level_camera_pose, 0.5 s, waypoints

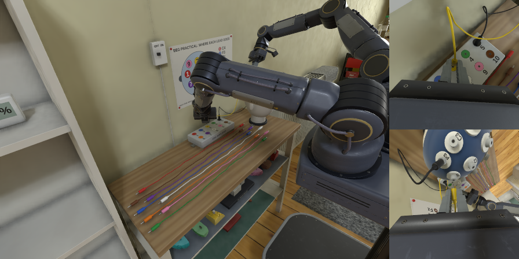R 284 306 1084, -40 82 -42, 16 -39 -91, 10. L 20 493 943, 8 74 67, 99 0 -12, 10. Base. Camera 577, -5 50 86, 100 9 0
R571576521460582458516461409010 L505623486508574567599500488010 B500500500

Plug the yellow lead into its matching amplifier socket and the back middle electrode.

R571576521461582459516462409000 L505624485508574567599500488000
